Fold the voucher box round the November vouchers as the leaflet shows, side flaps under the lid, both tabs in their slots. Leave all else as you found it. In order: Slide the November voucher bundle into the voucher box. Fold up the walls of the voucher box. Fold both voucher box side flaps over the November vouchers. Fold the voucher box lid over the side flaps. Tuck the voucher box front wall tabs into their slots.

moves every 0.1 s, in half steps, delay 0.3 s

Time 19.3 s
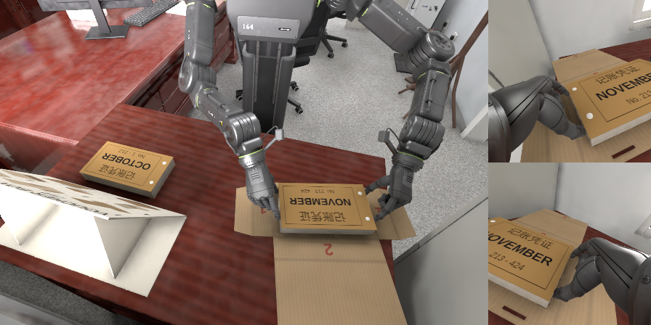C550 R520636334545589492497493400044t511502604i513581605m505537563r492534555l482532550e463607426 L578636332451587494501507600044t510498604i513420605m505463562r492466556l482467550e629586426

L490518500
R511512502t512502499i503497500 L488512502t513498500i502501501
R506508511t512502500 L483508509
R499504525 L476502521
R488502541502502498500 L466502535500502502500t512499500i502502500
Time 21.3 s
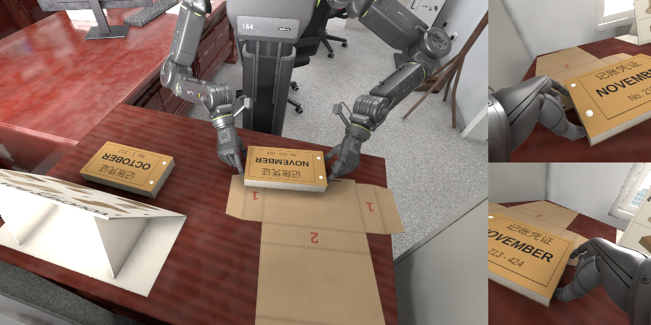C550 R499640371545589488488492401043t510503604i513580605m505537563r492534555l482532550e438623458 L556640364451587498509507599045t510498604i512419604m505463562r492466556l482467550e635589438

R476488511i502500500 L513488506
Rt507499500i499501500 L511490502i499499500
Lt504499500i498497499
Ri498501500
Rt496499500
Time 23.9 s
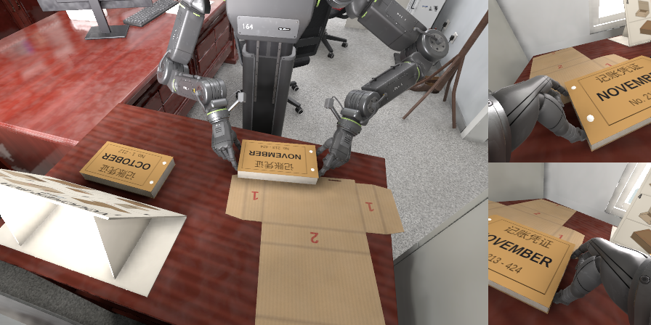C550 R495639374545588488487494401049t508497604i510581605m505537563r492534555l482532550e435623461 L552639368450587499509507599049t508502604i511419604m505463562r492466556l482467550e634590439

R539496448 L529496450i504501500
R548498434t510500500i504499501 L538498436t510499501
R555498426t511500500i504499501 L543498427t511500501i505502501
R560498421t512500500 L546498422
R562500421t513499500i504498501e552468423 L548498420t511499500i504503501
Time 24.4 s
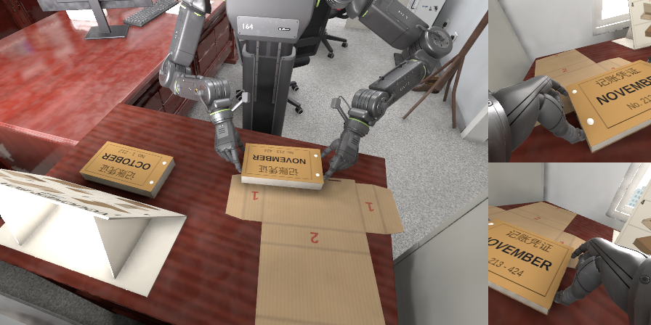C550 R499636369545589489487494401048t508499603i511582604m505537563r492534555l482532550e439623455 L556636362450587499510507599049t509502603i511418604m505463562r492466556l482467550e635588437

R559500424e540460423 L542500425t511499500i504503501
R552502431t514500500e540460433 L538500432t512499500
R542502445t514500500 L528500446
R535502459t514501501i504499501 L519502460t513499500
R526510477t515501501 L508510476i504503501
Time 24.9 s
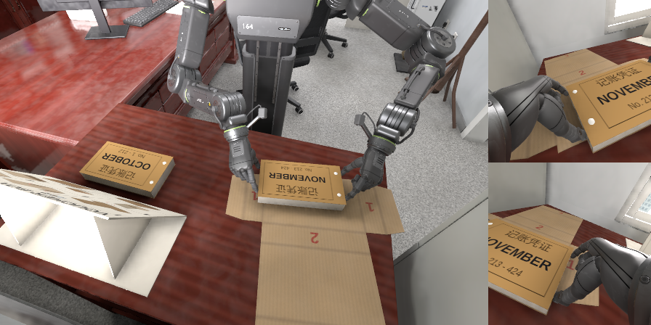C550 R510636352545589488487494401049t509498603i512581604m505537563r492534555l482532550e449618440 L567636346450587499510507599049t510503604i512419604m505463562r492466556l482467550e632586431

R518518488 L498518490t513498500
R514520497t515503500 L493520497
R510518500t515505500 L494518499
R500512502500500498500i504499500 L502514500
R491508504t516506500 L512510500502498502500
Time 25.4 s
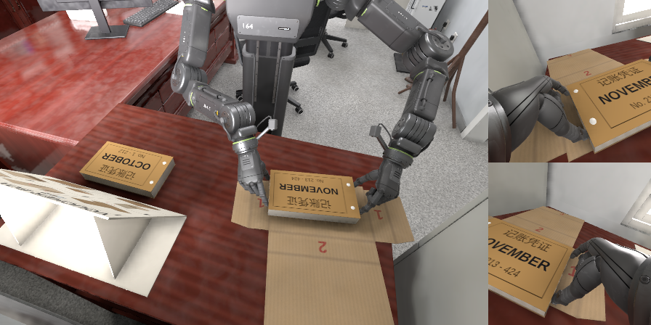C550 R514637344545589488487493401051t511495604i512581605m505537563r492534555l482532550e455613433 L572637338450587499510507599049t512503604i514420605m505463562r492466556l482467550e629587427

R490508502507500497500 L512510498508498500500i501501500
R494510501516502497500t512505499i501499500 L508510498514498499500t506498500i498499500
R498508500514502497500t507505500i497500500 L502506500514498499500i497498500
Lt502498500
R500500502t504503500i497501500 Lt501499500i498499499
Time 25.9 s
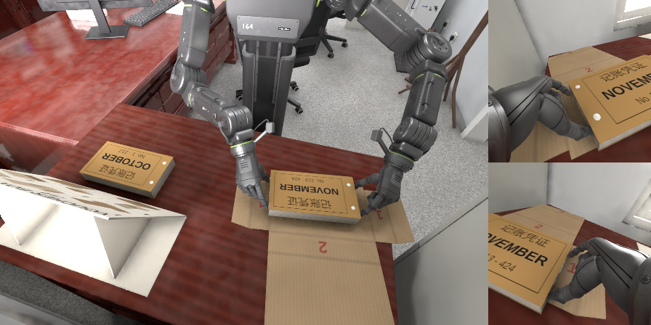C550 R513640344546588490488495401049t517497604i516580605m505537563r492534555l482532550e454614434 L574640337450586500510505599047t518502604i516421605m505463562r492466556l482467550e629588427

Rt503502500 Lt500499500
Rt502502500 Lt499499500
Rt501502500 Lt498499500
R499494506496502501500t500501500 L500494508494498499500t497499500
R497486517488502500500t499501500 L504486520486496501500t495501500
R498484523484504501500t498500500 L503484524484496501500
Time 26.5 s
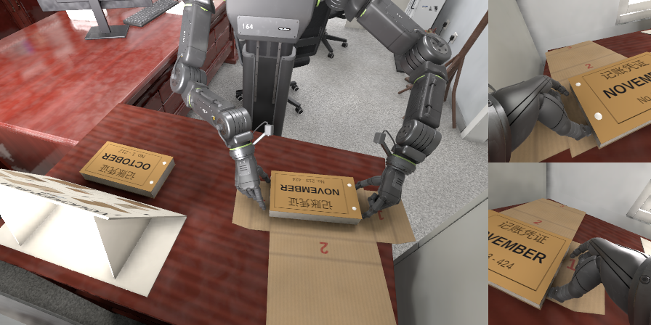C550 R513641344546588495488501401047t519499604i513581605m505537563r492534555l482532550e455613433 L575640337450586506509499600048t519501604i512419604m505463562r492466556l482467550e628588426

R505492517t496499501 L494490522
R514500510t495498500 L482496514494498501500
R520502500498500500500 L477502507
R518500499 L478502502
L484500503
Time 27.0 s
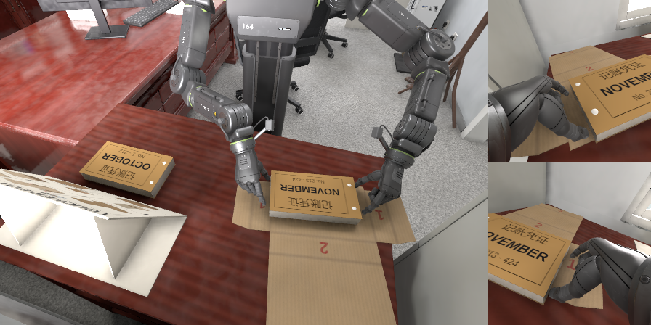C550 R513639346546588488486494401047t516499604i513581605m505537563r492534555l482532550e453615436 L575639340450586498507506600048t513502604i512419604m505463562r492466556l482467550e631586429

R507498503 L488498502500500500500
R504496501t506500501 L490496502t507501501
R504484501t507500501 L492486502t508501501i502501501
R504468501t508500501i502499500 L493468503t510501501
R509460496t509500500 L497460496i503500501
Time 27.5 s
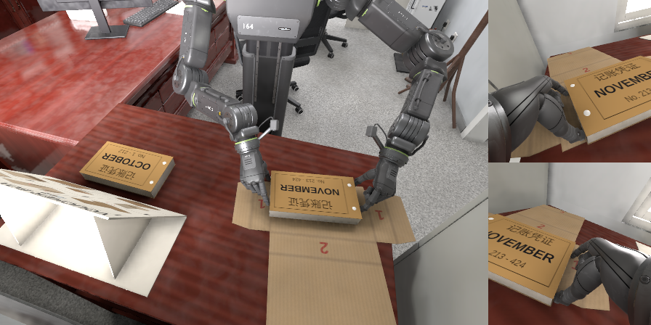C550 R516639346545588488486493401049t508498603i511581605m505537563r492534555l482532550e455615436 L572639340450586497507507600048t507502603i511419604m505463562r492466556l482467550e631587429

R518468486t511501500i503499500 L506468487t511500500
R526482475t512501500 L515480473t512499500i504501500
R530490468t513502500 L520490466t513499500
R527494470t514502501i503499501 L515494471t513498500i504502500e486500478
Rt514502501 L505494483t515499500
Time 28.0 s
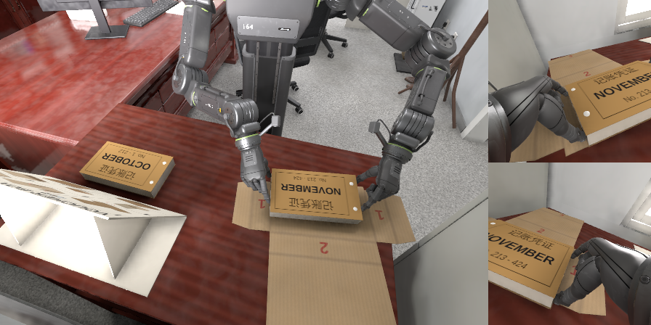C550 R516635345545588488486493401049t507497603i511581604m505537563r492534555l482532550e456614434 L573634339450587497507507600050t507503604i511419605m505463562r492466556l482467550e631585429

Rt515502501
R508496500t515502500i503499500 Lt516499500
Rt516502500 Lt518499500i501502501
Li500502501
Rt517502500 Lt520499500
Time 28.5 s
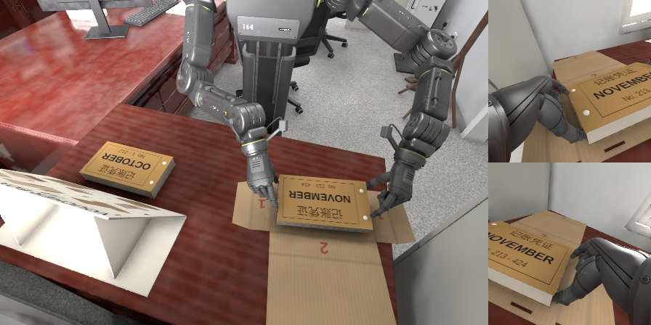C550 R520634339545589488487493401049t509497604i512581605m505537563r492534555l482532550e460611430 L577633334450587498508507599049t508502603i514419604m505463562r492466556l482467550e630585426

R507498503498502498500 L490500502498498502500t520499499
R507504505487502498500t518503500 L491504506490498502500i499501500
R508510509480502500500i502498501 L491512508480498504500t521498499
R508514511474502501500 L492516510476498505500i498501500
R508514511474502501500 L492516510476498505500t521497499i498501500
R508510509480500500500 L493512507483496505500i498501500
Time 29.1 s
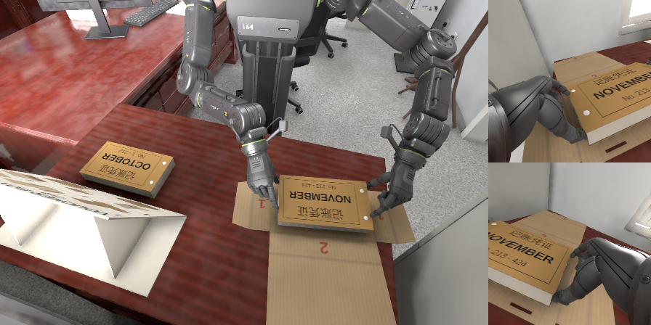C550 R520634339545588487487492401049t510497604i513581604m505537563r492534555l482532550e460611430 L577634334450587496508510599049t508503603i515420605m505463562r492466556l482467550e630585427

R503504506e496508511 L498506502t522497499
R489498506497502496500i501498501e488500502 L510498498498496502500
R476492503504502497500 L521492492506498499500t522497499
R471494485515502503500t515503499i499500500 L518492476514498489500i500499500
R469498467524502510500t510503499 L509496462522498477500
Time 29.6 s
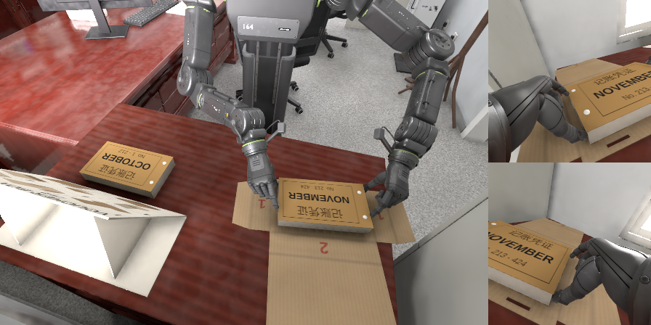C550 R520637340543586473488476404049t510497604i513581605m505537563r492534555l482532550e459616435 L577636335449584483508525597049t510502603i512420605m505463562r492466556l482467550e632587431

R472504452531500512500t507502499 L502502449526498466500
R471508446534500516500t498500500i499501499 L499506441529498462500t504498500
R473506446536498516500t490497501 L496506440529498460500t500499500
R474504452533498514500t489497501e546412434 L496504446527500462500t493500501
R482500469522498510500t491498500e536432452 L497500464519500472500t486502502
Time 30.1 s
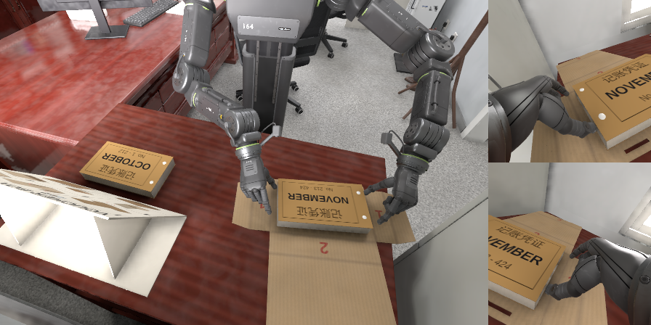C550 R515637336540590483488487402045t526501603i513580605m505537563r492534555l482532550e457610429 L581637329458590492510514599048t529501603i512419605m505463562r492466556l482467550e628586425

R487498486511500506500 Lt486502501
Lt489501500
Rt499500500
hold
hold
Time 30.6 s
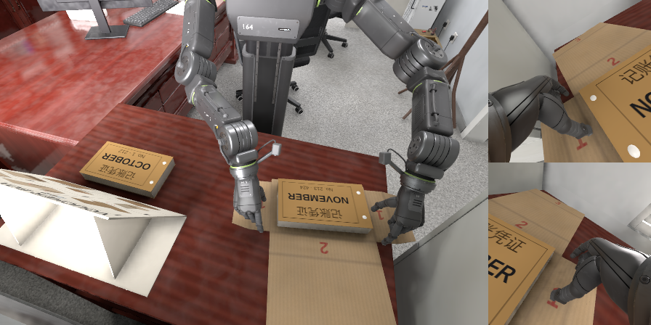C550 R510639327532595503490506401048t514498604i513581604m505537563r492534555l482532550e464596418 L581639320479597508511494599048t518502604i512419605m505463562r492466556l482467550e615584411

R500512502e504494497 L496512503
R500524502e503492495 L496524503
R499524504 L497524505
R499514504 L495514507
R498510513 L492504512
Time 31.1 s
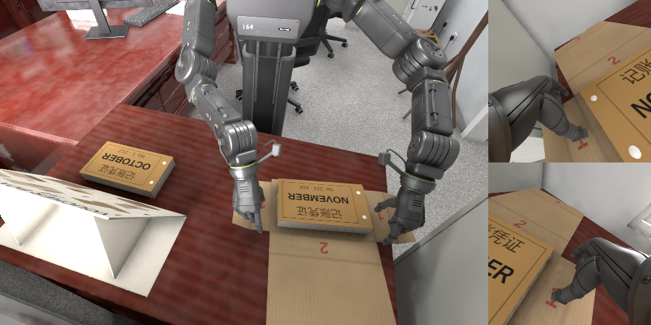C550 R510639327531595503490506401048t513498604i513581604m505537563r492534555l482532550e465595418 L581639320480598508511494599048t513502604i512419605m505463562r492466556l482467550e614584411

R497508517 L487504517i501501500
R492508524i500498501 L482504524
R484506532 L477502531i501503501
R472506546i499493502 L470502545i501505501
R463506562i498491502 L460502559i502507502
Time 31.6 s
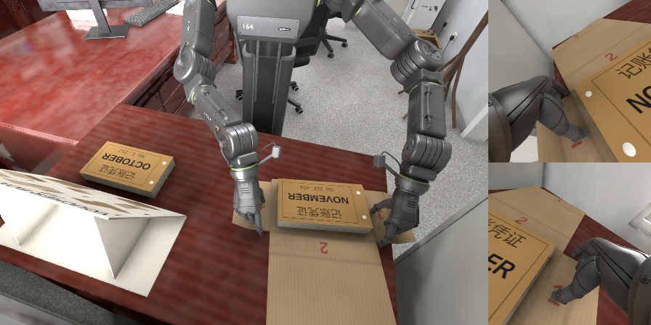C550 R510642328531595502489505401050t513498604i513584604m505537563r492534555l482532550e463596418 L580642321480598507511495599050t513502604i512417604m505463562r492466556l482467550e614586411

R454506576i498490502 L451502573i502509502e532496527
R447506586i498489502 L444502582i503510502
R444506588504502501500i497488502 L444502588
R444506590i497488501 L442502591i503509501
R442506593e422520562 L442502591502504502500
